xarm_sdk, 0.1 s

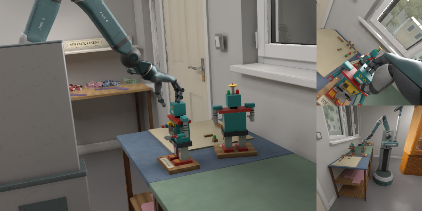R 117 -494 263, 2 -16 -99, 8 -98 17, 41, tips 15 19 124, 24 75 126, 6 75 125. Base. Camera -1183 -83 557, 94 -26 -22, -28 -96 -8
arm.set_servo_cartesian([117.0, -493.8, 262.8, 170.5, -0.3, 4.5])
arm.set_gripper_position(362)
arm.move_thumb(15.4, 18.7, 124.2)
arm.move_index(23.7, 74.7, 125.7)
arm.move_middle(6.2, 74.6, 125.0)
base.move(0.0, 0.0, 0.0)

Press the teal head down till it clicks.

arm.set_servo_cartesian([116.0, -493.6, 269.2, 172.1, -0.3, 4.5])
arm.set_gripper_position(348)
arm.move_thumb(15.5, 19.6, 123.7)
arm.move_index(23.2, 73.3, 125.8)
arm.move_middle(6.4, 74.1, 126.0)
base.move(0.1, 0.0, 0.0)
